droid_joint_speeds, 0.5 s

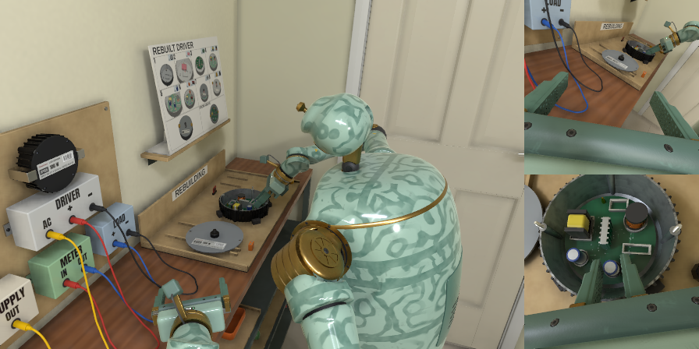R joints 113 75 -109 132 -135 58 25, 512 -256 49, 55 27 -79, 45 -89 0, 24. L joints -40 34 61 144 -69 66 -71, 329 301 147, 63 -75 -19, -75 -65 10, 110. Torso joints 202. Base. Camera -96 767 677, 46 -79 -40, -86 -51 3

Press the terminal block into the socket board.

[0.13, 0.00, 0.09, 0.03, 0.28, 0.08, -0.28, 0.78, 0.00, 0.00, 0.00, 0.00, 0.00, 0.00, 0.00, 0.00, 0.000, 0.000, 0.000, 0.000]
